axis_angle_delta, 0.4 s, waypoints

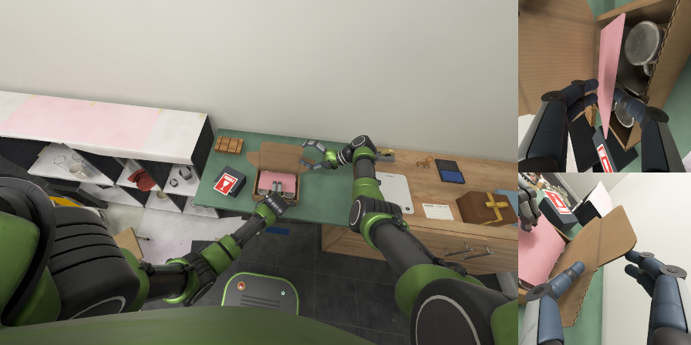R 668 -100 235, 25 94 -21, 53 5 85, 57, tips 0 -38 146, 12 37 147, -12 37 147. L 548 -3 109, 87 1 -50, -50 0 -87, 18, tips 0 18 146, 12 -17 147, -12 -17 146. Base. Camera 101 9 984, 51 8 -86, 15 -99 0

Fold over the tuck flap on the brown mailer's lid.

right position: -1.1 1.7 -0.1; rotation: 0.00 -1.00 -0.03 13.0; gripper: 5.7; thumb: 0.0 0.1 0.0; index: 0.0 -0.1 0.0; middle: 0.0 -0.1 0.0
left position: -0.5 -0.1 -1.0; rotation: -0.02 1.00 0.00 19.3; gripper: 1.7; thumb: 0.0 0.0 0.0; index: 0.0 0.0 0.0; middle: 0.0 0.0 0.0
base: 0.0 0.0 0.0
